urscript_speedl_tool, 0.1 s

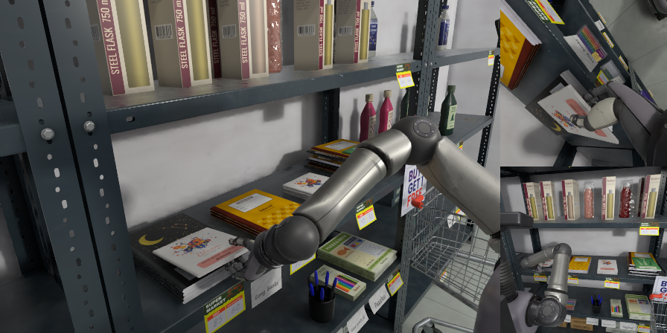R -51 388 620, -69 2 73, 1 100 -1, 20, tips 12 24 105, 18 55 106, 3 58 105, -10 56 102. Base. Camera 459, -2 32 95, 100 5 0

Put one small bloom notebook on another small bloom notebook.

speedl(in_tool([0.000, 0.000, 0.000, 0.00, 0.00, 0.00]), a=5)
rq_move(201)
set_thumb([0.000, 0.020, 0.000])
set_index([0.000, 0.022, -0.004])
set_middle([0.000, 0.000, 0.000])
set_ring([0.000, -0.015, 0.000])
set_base([0.000, 0.000, 0.00])
